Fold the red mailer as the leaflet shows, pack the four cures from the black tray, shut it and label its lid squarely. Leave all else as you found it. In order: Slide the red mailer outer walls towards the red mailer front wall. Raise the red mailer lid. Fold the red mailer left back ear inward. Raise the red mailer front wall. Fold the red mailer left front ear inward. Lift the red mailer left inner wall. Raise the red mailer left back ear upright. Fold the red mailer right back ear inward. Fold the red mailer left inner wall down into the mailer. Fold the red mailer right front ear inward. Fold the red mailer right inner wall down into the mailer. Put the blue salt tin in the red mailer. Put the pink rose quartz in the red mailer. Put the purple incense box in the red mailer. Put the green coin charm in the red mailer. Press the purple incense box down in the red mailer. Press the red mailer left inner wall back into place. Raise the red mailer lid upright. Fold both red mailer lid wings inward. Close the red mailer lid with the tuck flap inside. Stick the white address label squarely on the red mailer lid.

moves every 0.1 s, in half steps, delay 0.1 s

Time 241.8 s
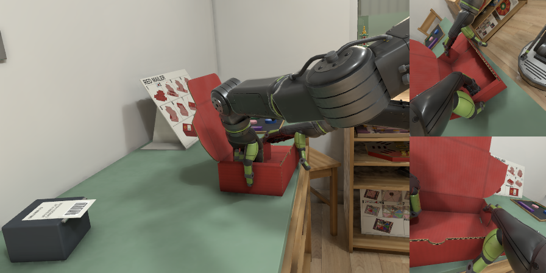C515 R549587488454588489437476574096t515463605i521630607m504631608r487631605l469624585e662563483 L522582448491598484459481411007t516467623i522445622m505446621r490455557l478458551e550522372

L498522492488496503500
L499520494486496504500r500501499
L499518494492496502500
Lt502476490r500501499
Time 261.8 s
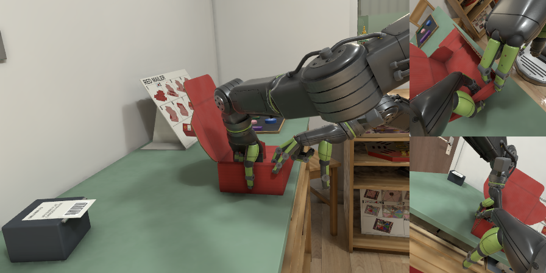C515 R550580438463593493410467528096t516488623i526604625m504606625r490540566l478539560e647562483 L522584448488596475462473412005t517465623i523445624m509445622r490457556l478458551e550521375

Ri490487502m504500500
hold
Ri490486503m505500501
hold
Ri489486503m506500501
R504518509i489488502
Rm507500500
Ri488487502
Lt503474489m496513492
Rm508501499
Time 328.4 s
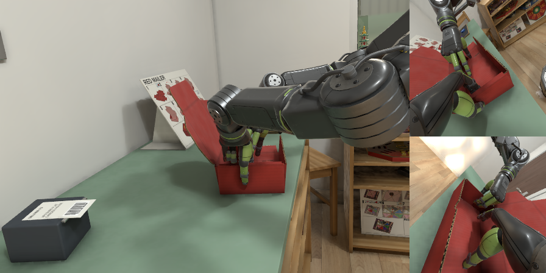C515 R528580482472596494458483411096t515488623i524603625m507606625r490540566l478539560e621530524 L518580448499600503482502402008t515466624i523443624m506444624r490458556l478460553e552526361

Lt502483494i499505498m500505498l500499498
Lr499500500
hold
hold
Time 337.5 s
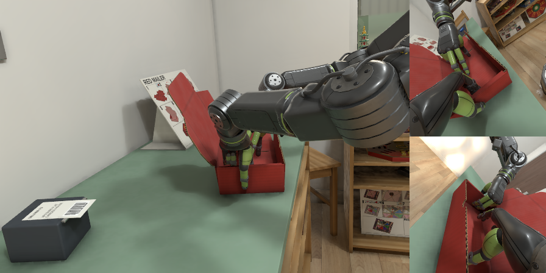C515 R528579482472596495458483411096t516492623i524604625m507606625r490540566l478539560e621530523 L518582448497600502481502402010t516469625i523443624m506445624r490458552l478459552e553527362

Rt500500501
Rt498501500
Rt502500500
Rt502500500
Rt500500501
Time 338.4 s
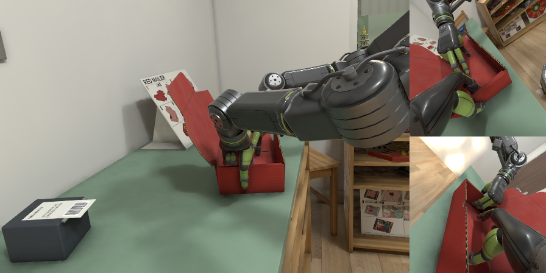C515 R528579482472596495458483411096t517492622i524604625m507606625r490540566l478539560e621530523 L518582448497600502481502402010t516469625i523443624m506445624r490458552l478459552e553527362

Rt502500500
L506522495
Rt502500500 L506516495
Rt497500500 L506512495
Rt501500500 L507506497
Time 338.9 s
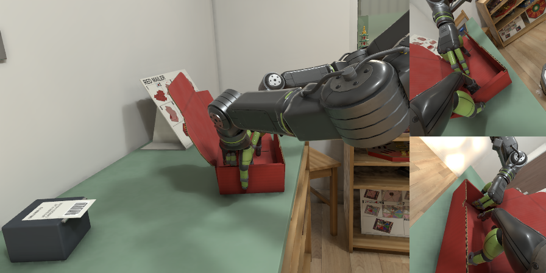C515 R528580482472596495458483411096t518492622i524604625m507606625r490540566l478539560e621530523 L518582448498600502481502402010t516469625i523443624m506445624r490457553l478459552e552527362

Rt501500500 L507502497
Rt500498501 L506498499
Rt496497500
Rt498497500
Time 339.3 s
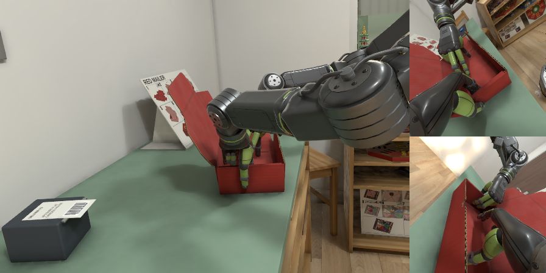C515 R528580482472596494458483411096t517490623i524604625m507606625r490540566l478539560e621530524 L518581448499600502482502402008t515467625i523443624m506445624r490457555l478459552e552526362

Rt501498500
Lt500492498i500502500m500501500
hold
Rt498500500
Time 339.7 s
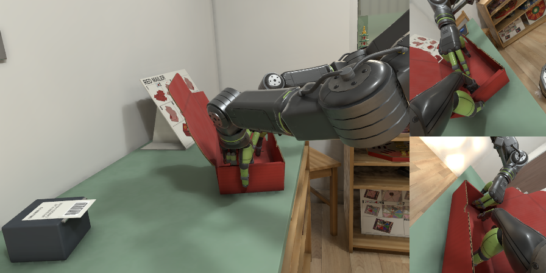C515 R528580482472596494458483411096t517488623i524604625m507606625r490540566l478539560e621530524 L518581448499600502482502402007t515466625i523443625m506445625r490457555l478459552e552526362

hold
hold
hold
hold
Lt501492498
Li500502499
hold
hold
hold
hold
hold
hold
hold
hold
hold
hold
hold
Li499503499
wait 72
R502454499
R502412499 Lt502485495i499506498m499504498r500501503l500500501
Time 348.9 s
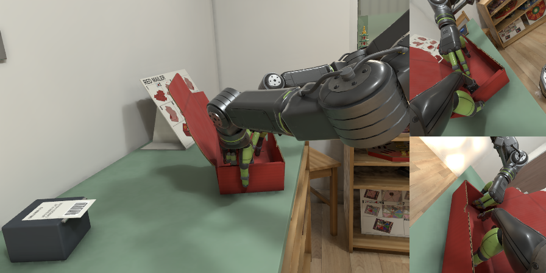C515 R528577482472596494458483411096t515488623i524604625m507606625r490540566l478539560e621529525 L518581448499600502482502402007t515466625i523443625m506445625r490457555l478459552e552526362

R504394503e494456529 Lt503475490i498511496m499509495
R510402506499502498500 Lt504469486i498514494m499511494r500501502l501500500
R519420513496512495500 Lr500500501l501500499
R528440518490524494500 L505502497499500498500t504469486i497514494m499511494
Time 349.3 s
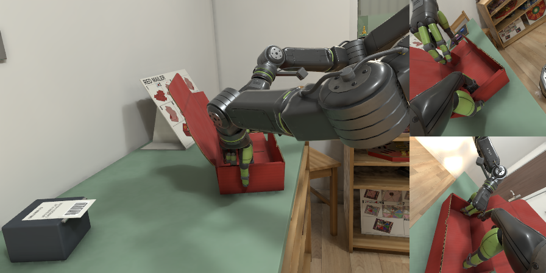C515 R530556484473596494455482413096t515488623i524604625m507606625r490540566l478539560e622521531 L518581448499600502482502402004t516465624i524445624m506447624r490457555l478459552e552526362

R542462522487530491500 L505500497495502498500l500500499
R550482527486532489500 L506496495488506499500m500510495
R556496529488532488500 L506496490487510500500
R556504529489534490500 L507496486489512501500
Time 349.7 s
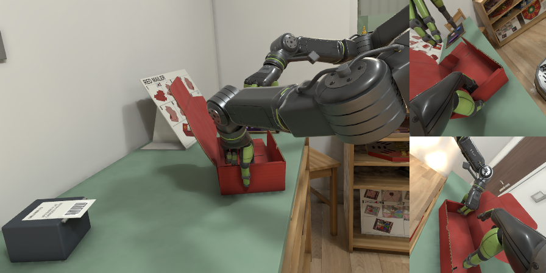C515 R540551490479597491434479428096t515488623i524604625m507606625r490540566l478539560e634519538 L519581447499600495478495403004t516464624i523444625m505447624r490456555l478459552e551525364

R555508527487534491500 L508496480492514502500
R555506527486532489500 L509496478494516501500
R555506527486532489500 L509496476496518500500t502470486i498516493
R555508527489532490500 L509498473497518499500
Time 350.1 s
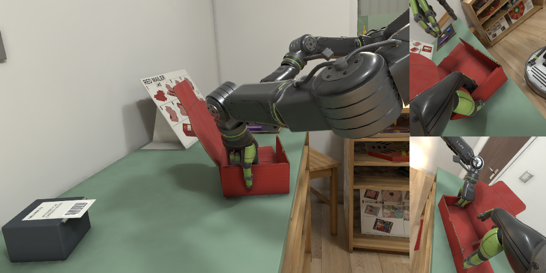C515 R551553496483598486417478448096t515488623i524604625m507606625r490540566l478539560e649515542 L521581443498599490467490406004t516464624i523444625m506447624r490457556l478459552e550523363

R555508527489532490500 L509498473500518500500
R557508526486532489500 L509498473502518499500
R557506526486534489500 L509500473502520499500
R551506524489532490500 L509502473500518500500
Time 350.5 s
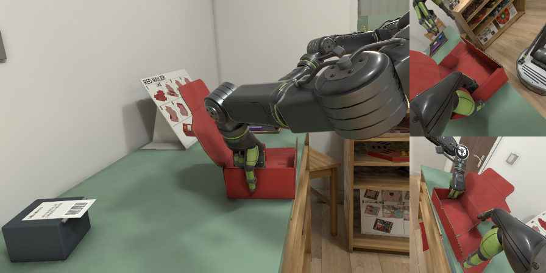C515 R563555502486597480406481472096t515488623i524604625m507606625r490540566l478539560e663508545 L523581438496600491454490412004t516464624i524444625m506447624r490457556l478459552e551523360

R532504516493518494500 L507502481500510500500
L503500492499504498500
L501500497
hold
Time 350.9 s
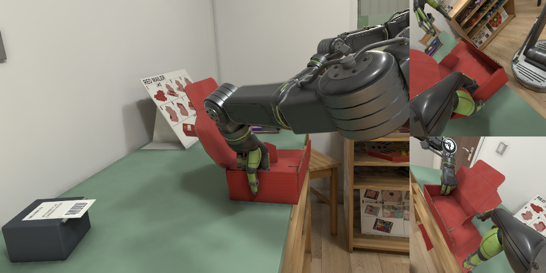C515 R567556504487597478403482481096t515488623i524604625m507606625r490540566l478539560e668504545 L523582435496599491449490414004t516464624i524444625m506447624r490456555l478459551e551523359

hold
hold
R502496495
hold
hold
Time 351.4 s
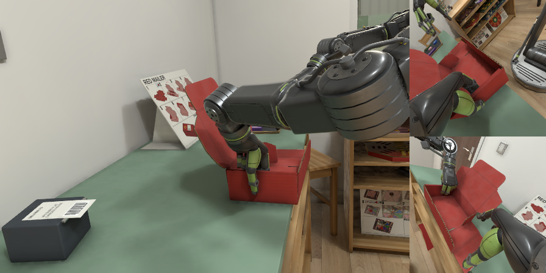C515 R567556504487597478403483480096t515488623i524604625m507606625r490540566l478539560e667504545 L523582435496599491450490414004t516464624i524444625m506447624r490456555l478459551e551523359

hold
Lt501470486m500509495
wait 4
Re500514496
Re505528491
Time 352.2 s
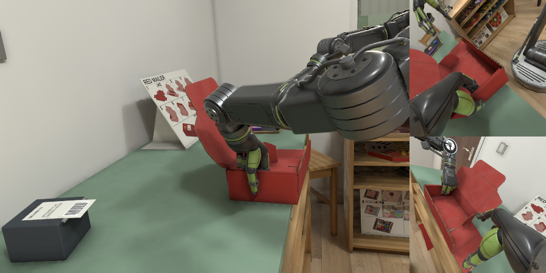C515 R567556504487597478404483480096t515488623i524604625m507606625r490540566l478539560e668505545 L523582436495599491450490414004t516464624i524444625m507447624r490456555l478459551e551523359

Re505540487 L501500497
R500498496e503548483
Re503554479
Re501558475
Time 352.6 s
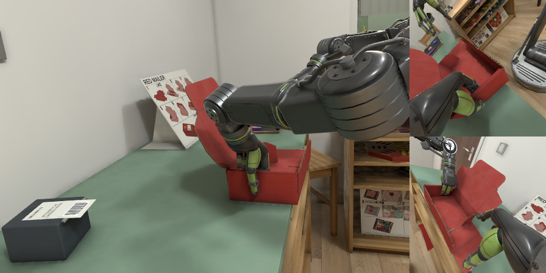C515 R567556504487597478403483480096t515488623i524604625m507606625r490540566l478539560e669515542 L523582435495599491450490414004t516464624i524444625m507447624r490456555l478459551e551523359

Re501564469
Re495570462
R500496496e493572457 Lt500470486i496516493m498508496
Re486572451
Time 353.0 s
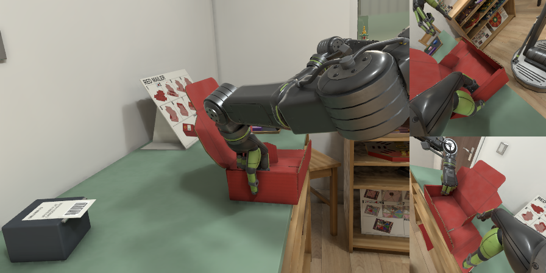C515 R567556504487597478403483481096t515488623i524604625m507606625r490540566l478539560e669529534 L523582435495599491450490414004t516465624i524444625m507447624r490456555l478459551e551523359

Re481570447
R499498498e477568442
Re471564439
Re471556443
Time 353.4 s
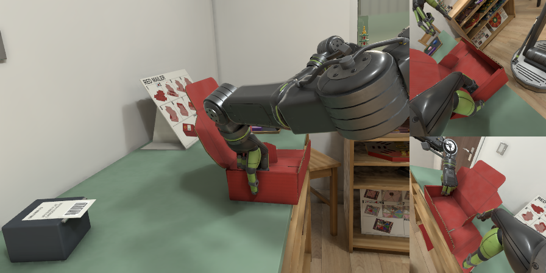C515 R567556504487597478403483481096t515488623i524604625m507606625r490540566l478539560e665544522 L523582435496599490450490414004t516464624i522444625m505447624r490456555l478459551e551523359

hold
hold
hold
hold
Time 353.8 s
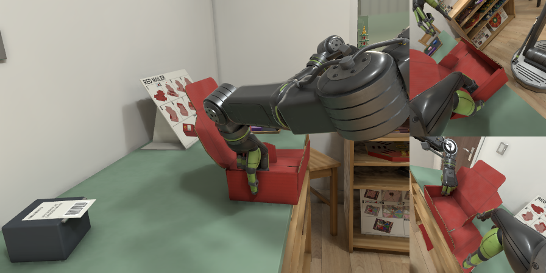C515 R567556504487597478403483481096t515488623i524604625m507606625r490540566l478539560e663547518 L523582435496599490449490414004t516464624i522444625m505447624r490456555l478459551e551523359

hold
hold
hold
hold
hold
hold
hold
Lt499470486
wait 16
Lt498470486i498517492
hold
hold
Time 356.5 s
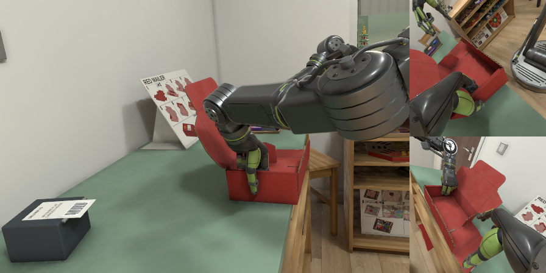C515 R567556504487597478403483481096t515488623i524604625m507606625r490540566l478539560e663547518 L523582435496599490450490414004t515464624i523444625m505447624r490456555l478459551e551523359

hold
hold
hold
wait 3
L516500501502502499500
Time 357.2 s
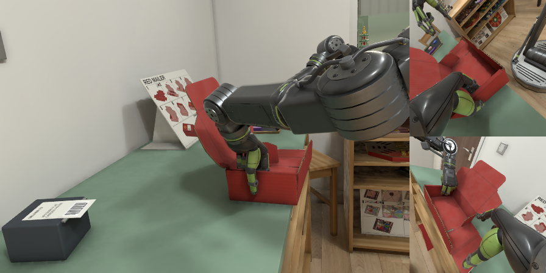C515 R567556504487597478403483481096t515488623i524604625m507606625r490540566l478539560e663547518 L523582435496599490450490414004t515465624i524445625m505447624r490456555l478459551e551523359

L529500504502504499500
L526500503
hold
hold
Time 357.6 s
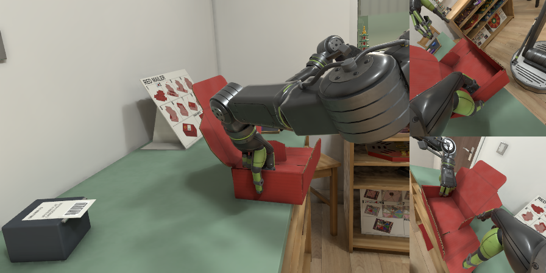C515 R567556504487597478403483481096t515488623i524604625m507606625r490540566l478539560e663547518 L527582436495599491448490415004t515465625i524445624m505447624r490456555l478459551e551524358

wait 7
Lt499473489i496515493m500506497
Lt499487496i498507497m500503499
Lt500501500i500499500m500499500
Lt500502500i501497500m500497500
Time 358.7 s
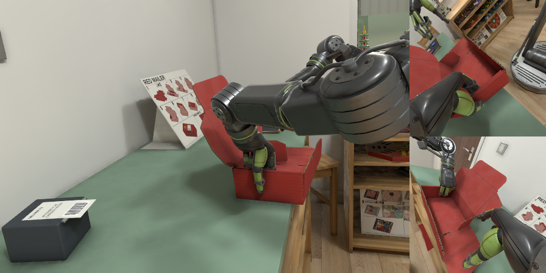C515 R567556504487597478403483481096t515488623i524604625m507606625r490540566l478539560e663547518 L527582436496599491448490415005t515466625i523445624m505447624r490456555l478459551e551524358

Lt500504499i501495500m500495500
Lt500511499i501488500m500486501r500501502l501501502
Lt500519499i500482501m500482501r500503507l500501503
Lt500513500m501484501r500502506l500501503
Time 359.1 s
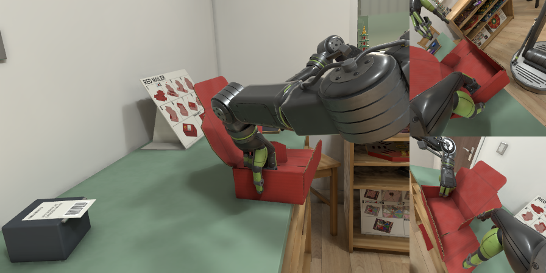C515 R567556504487597478403483481096t515488623i524604625m507606625r490540566l478539560e663547518 L527581437496600491448490415031t515478624i525432625m505433625r490458557l478460553e551524358

Lt500505500r500502511l501501506
Lr500501510
Lr500500510
Lr500500502
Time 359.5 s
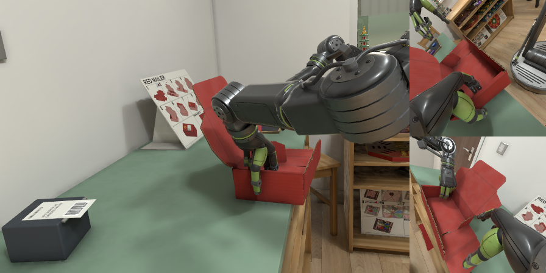C515 R567556504487597478403483481096t515488623i524604625m507606625r490540566l478539560e663547518 L527582436496600491448490415044t515483624i524424625m506424625r490460568l479461559e551524358

Lr500500499l500500501
Lr500500498
Lr500500498
hold
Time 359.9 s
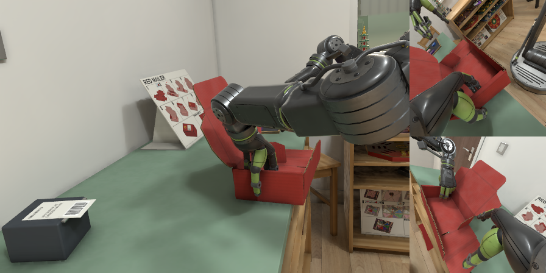C515 R567556504487597478403483481096t515488623i524604625m507606625r490540566l478539560e663547518 L527582436496600491448490415044t515483624i524424625m506424625r490460566l479461560e551524358

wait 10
L501498497
L500498496
hold
hold
hold
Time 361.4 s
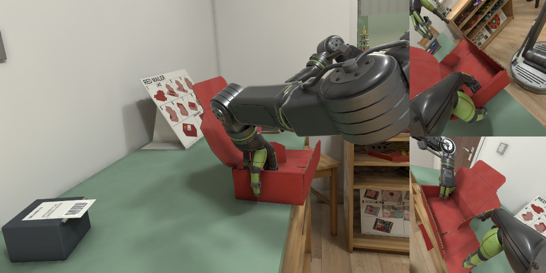C515 R567556504487597478403483481096t515488623i524604625m507606625r490540566l478539560e663547518 L527582436496600491448490415044t515483624i524424625m506424625r490460566l478461560e551524358

hold
hold
hold
hold
hold
hold
hold
hold
hold
hold
hold
Lr499500499
hold
Lr500500499
hold
Lr501500500
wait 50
L502456499502494499500t500507500i499492500m500493500
L504416503504486500500t500516500i499482500m500483500
L510404515506482499500t500515500
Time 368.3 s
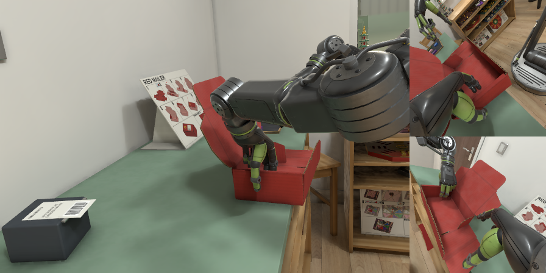C515 R567556504487597478403483481096t515488623i524604625m507606625r490540566l478539560e663547518 L527573436496600492452492412060t515490624i524415626m506416626r490460566l479461560e550521355

R506498495e503504492 L519420531505482497500
R536508487499504503500e542510476 L532454553505484497500m500497500
R568518476496508506500e586514457 L539494568506484499500e506520535
R586524470495510509500e608512442 L536540556506484499500e516538528
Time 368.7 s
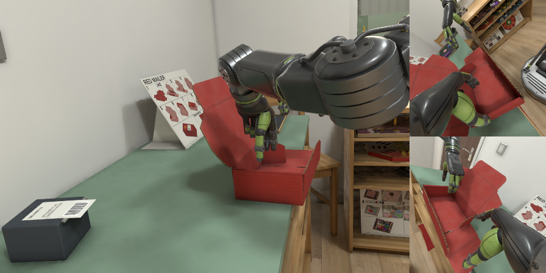C515 R577559501484596477403480485096t515488623i524604625m507606625r490540566l478539560e672549513 L534565449499600497465497406078t515500624i523407625m506407626r490460566l479461560e549520358

R587522470495512509500e610504432 L524572533506486499500
R583522469494512507500e607494423 L510592511
R580524469496510506500e603486414 L503592501
R575532467497510508500 L501568497
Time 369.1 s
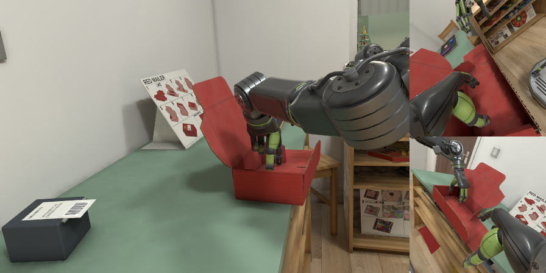C515 R592563496477594476404474493096t515488623i524604625m507606625r490540566l478539560e696548496 L536581452500600499470499405078t515500624i523407625m506407626r490460566l479461560e554529361

R568542466495510509500 L501542497
R540558468494510507500 L501526497
R510574471496510506500 L503526496
R485582474496510506500e495514438 L502526495m500498501
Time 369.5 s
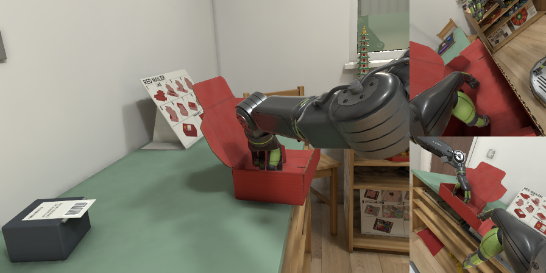C515 R601576489469592475405469501096t515488623i524604625m507606625r490540566l478539560e708544478 L536586452499600501470501405077t515500624i523407625m506409624r490460566l479461560e556531362

R472576482496510506500e480522452 Lm500497501
R451544512497506499500e452538496 Li501500500m500496501
R430510540498502490500 Lm500496502
R413488532499500479500 Li501500500m500495502
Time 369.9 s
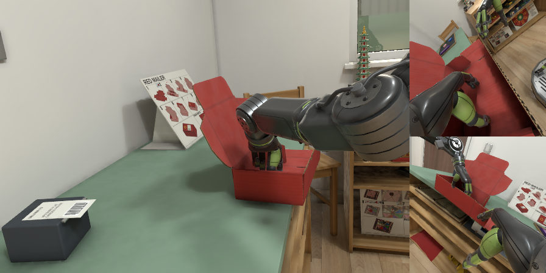C515 R592586490469591475405469506096t515488623i524604625m507606625r490540566l478539560e699552476 L536586452499600502470502405077t515500624i523407625m506409624r490460566l479461560e556531362

R409482508500498471500m499501500
R417480484501490469500
R434482467501480471500 Lm499493502
R454484453501474475500i500504498
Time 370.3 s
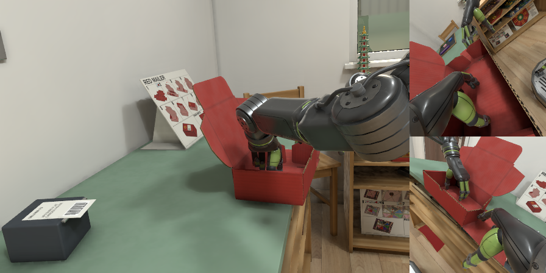C515 R576583488491596473400490499096t515488623i523603625m506607625r490540566l478539560e674560487 L536586452499600502470502405077t515500624i524407625m507409624r490460566l479461560e556531362

R473486442501474479500i500505498e427508519 Lm499492502
R503492432501476488500i501505498e469506495 Li500499501m499491503
R525498431500482496500i501506498
R522500454500490500500i502505498 Lm499490502
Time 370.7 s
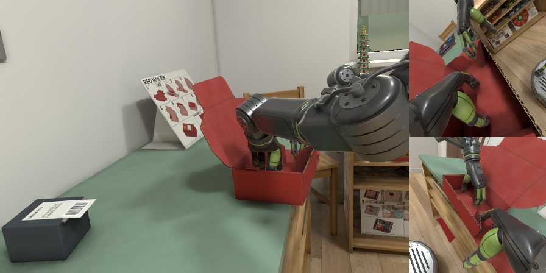C515 R576581473505596474402500482096t515488623i523607624m506607625r490540566l478539560e666562488 L536586452499600503470502405077t515500624i524407626m507409625r490460566l479461560e556532361

R506500488 Lt499499500m499490502
R484498527498504501500 Li501499499m499490502
R472500558498512501500 Lt499500501
R482502569499518507500 Lm499489502
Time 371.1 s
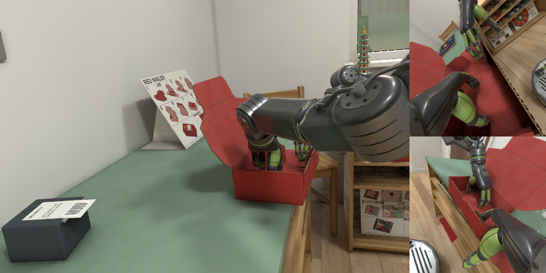C515 R574581478504596473401500485096t515488623i524606624m506607625r490540566l478539560e664561489 L536586452499600503470502405077t515499624i524406625m506409625r490460566l479461560e556532361

R504506564500522513500i500502499 Li499500500
R525510552498524519500i500501500 Lt499500500i499501500m499488502
R535510541499522521500 Lt499502499m499492501
R525508524500514513500 Lt500498500i500503500m500499500r500500499l500500499
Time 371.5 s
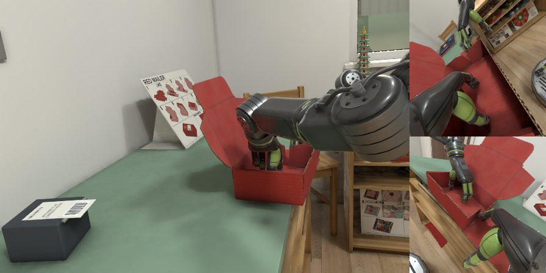C515 R577583489487595473401487501096t515488623i524606624m506607625r490540566l478539560e676560487 L536586452499600502470502405077t515499625i524407625m506409625r490460566l479461560e556532361

Lt500492501i500505501m500502501r500500497l501500497
R498500501 Lt500493501i500504501m500502501
Lt500495500i500502500m500500501r500500497l501500497
Lt500497500r500500497
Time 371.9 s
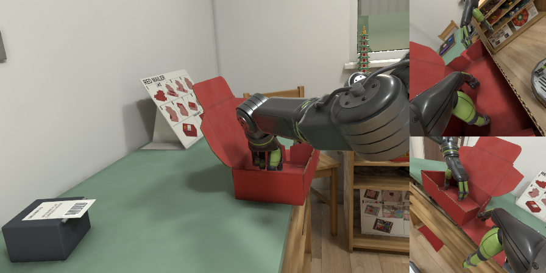C515 R578583490485595473401485504096t515488623i524606624m506607625r490540566l478539560e679559485 L536586453499600502470502405075t515500625i524408625m506410624r491460562l479461556e556531362

Lm500499501l500500498
R498500501 Lt500497500i500501500r499499499l500499499
Lt500498500m500498501
Lt500499500i500500501r500499501l500500501
Lr500500502
Lm500497501l500501502
Li500499500r500500502
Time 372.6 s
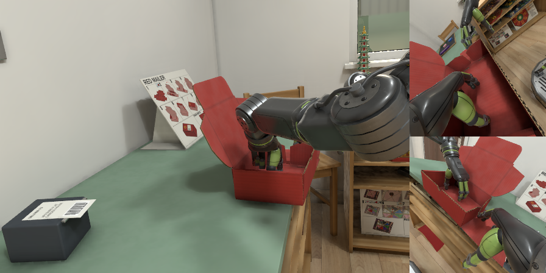C515 R578583490485595473401485504096t515488623i524606624m506607625r490540566l478539560e679559485 L536586452500600502470502405076t515499624i524408626m507409624r490459563l479461557e556531362

hold
Ll500500501
Lr500500501
hold
Ll501500501
Lt500501500r500500501
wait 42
R526498521505502511500t500510501i500492501m500493500e537488489
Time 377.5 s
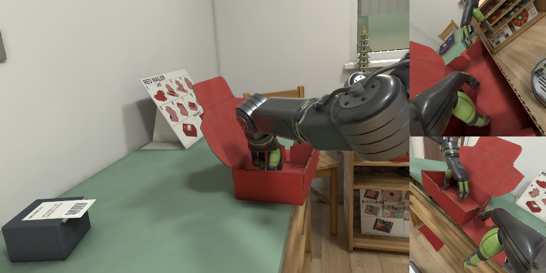C515 R578583491485595473401485504096t515488623i524606624m506607625r490540566l478539560e679559485 L536586452500600502470502405076t515499625i524408625m507409624r490459565l479461559e556531362

R553496541509504520500t500515501i500485501m500487500e576474484
R566498546511504523500t500510501i500487501m500487500
R567504543512504525500t500506500i500495500m500495500
R569512538514504524500
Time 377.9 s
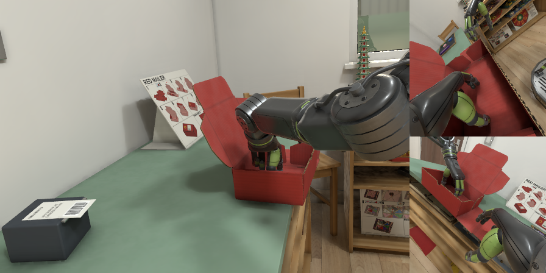C515 R592583501466593483406467504076t515502624i524592626m506594625r490540566l478539560e697552482 L536586452500600502470502405076t515499625i524408625m507410624r490459565l479461559e556531362

R570522531513504523500t500507500i499498500m500498500r500500499l501500499e581446475
R561540526511504523500t500501500i500499500m500496500r501500500e560458472
R548556526511506523500t500499500i500499500r500500501e529480464
R519570522512506521500r500500501
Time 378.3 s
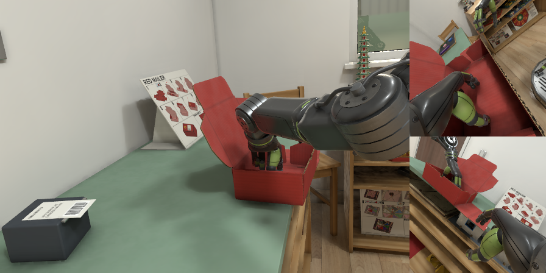C515 R603590506452588491412453503071t515505624i524590626m506591625r490540566l479539559e710543476 L536586452500600502470502405076t515499625i524408625m507409624r490459565l479461559e556531362

R493572517512504521500e461534459
R469550510509502514500e463530493
R460524508e473520522
R456508510
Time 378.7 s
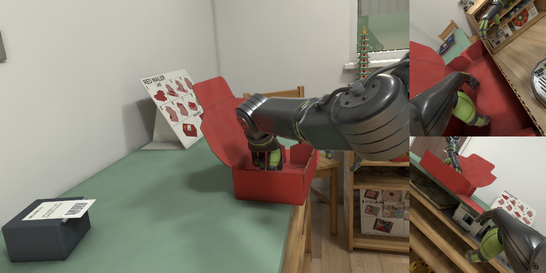C515 R599601509444583497417444502072t515504624i524590626m506590625r490540566l479539559e703549473 L536586452500600502470502405076t515499625i524408625m507409624r490459565l479461559e556531362

R458502509
R470482507m500502500
R481458507499498498500
R489444505498490501500m500505500
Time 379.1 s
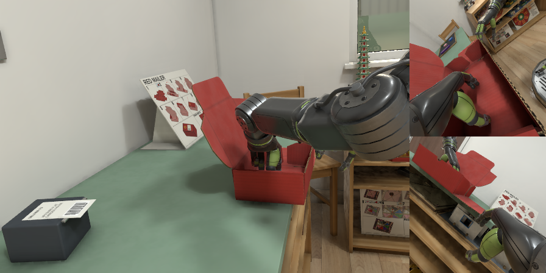C515 R593597511444583497417444502070t515504624i524590626m506586625r490540566l479539559e701550479 L535586453499600502471502404076t516499625i522407625m506409624r490459565l479461559e556531362

R490444507499480503500m500506501
R485450510500474504500m500507501
R478452510498470505500
R476456509497468504500m499506500
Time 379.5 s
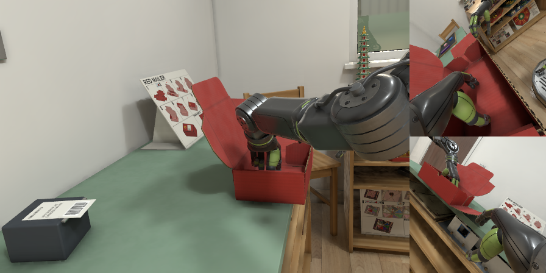C515 R590586512443580485421441486072t515503624i524590626m507589626r490540566l479539559e700548490 L535586453499600502471501404077t516499625i523406625m506409624r490459565l479461559e556531362

R474456506497468504500m499506499
R471458500498468505500
R471458494498468505500
R470460492498468505500m500501500e459494557
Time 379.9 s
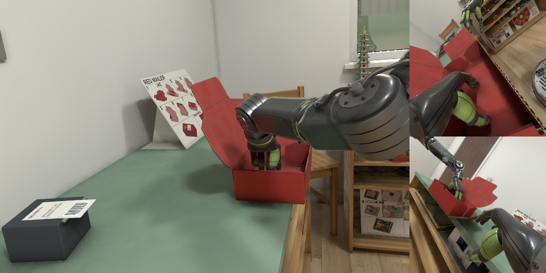C515 R585578512444578472427438471074t515503624i524590626m506594625r490540566l479539559e693547502 L535586453499600502471501404077t516499625i523406625m506409624r490459565l479461559e556531362

R469466490498468505500m500499500
R472474491499470503500m500497500
R477482493501472502500m500497500
R479486492501474502500m500498500
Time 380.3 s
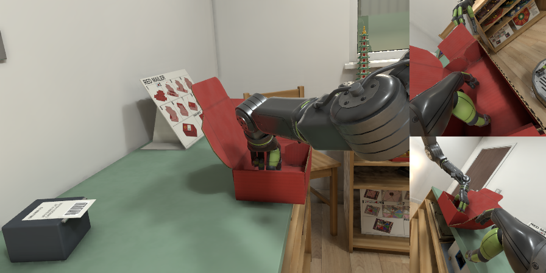C515 R579572510450576459437436456072t515503624i524589626m506592625r490540566l479539559e683547512 L535586453499600502471501404077t517499625i523406625m506409624r490459565l479461559e556531362

R479486492501474502500i500502499
R479486492499474503500m500499500
R478488491497476504500
R477490489497478504500i500502500
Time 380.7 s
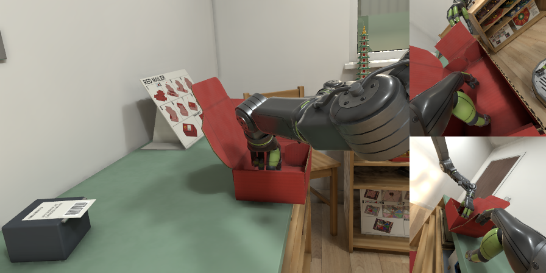C515 R575570508457575450448434446072t515503624i524589625m506591625r490540566l479539559e672546517 L535586453499600502471501404077t517499625i523406625m506409624r490459565l479461559e556531362

R476490487498478505500
R470490483493474508500i500502500
R466492479487472510500
R466494474484474512500i500502500
